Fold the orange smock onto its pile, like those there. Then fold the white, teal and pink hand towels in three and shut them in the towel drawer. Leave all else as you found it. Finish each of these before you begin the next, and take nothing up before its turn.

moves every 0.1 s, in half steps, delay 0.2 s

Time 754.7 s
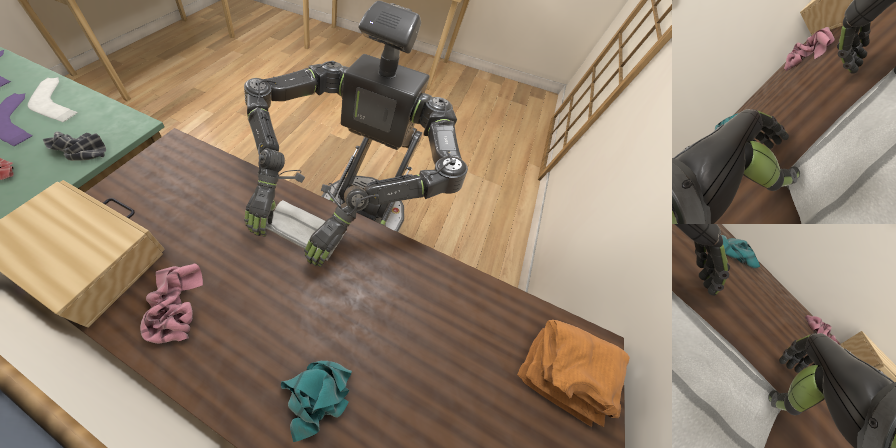C556 R453711389493597476474475407045t515517624i521577625m504577625r487577621l472579609e441659497 L497712365483597482567525570046t515484624i521423625m504423625r487423621l473420609e596661408

R498478499490500503500 L501480498493500507500
R500476503492500501500 L502478501
R502476504 L502478504498500503500
R503476507 L503476507
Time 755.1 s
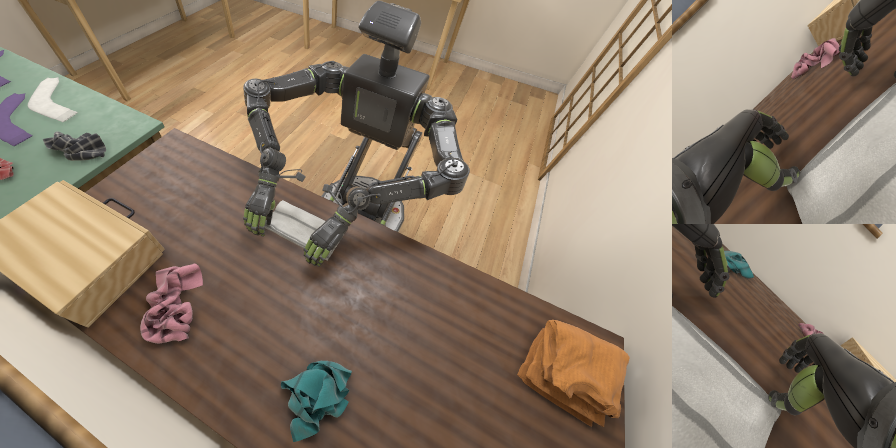C556 R452707388491594467475466409045t515517624i521577625m504577625r487577621l472579609e439660499 L496708364477594476565534568046t515484624i521423625m504423625r487423621l473420609e599662407

R504476508499500502500 L506476509499500502500e503486500
R506478509 L506476509e504482501
R506478509 L506476509497500500500
R505478511498500499500 L506478509
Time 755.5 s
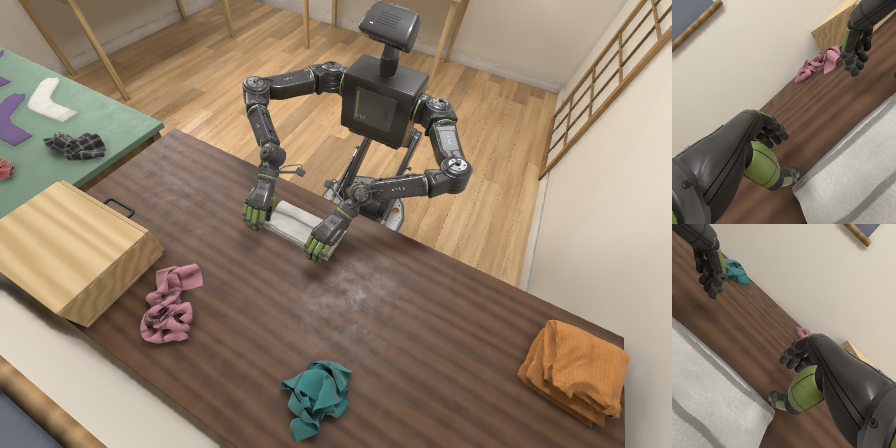C556 R453702389490593466475464410045t515517624i521577625m504577625r487577621l472579609e439658500 L497703365475594475564535568046t515484624i521423625m504423625r487423621l473420609e600659408

R506472509497500500500e498484506 L506474509499500502500
R506476509 L506476509
R506476509499500502500 L506476509499500502500
R506478509 L506476509
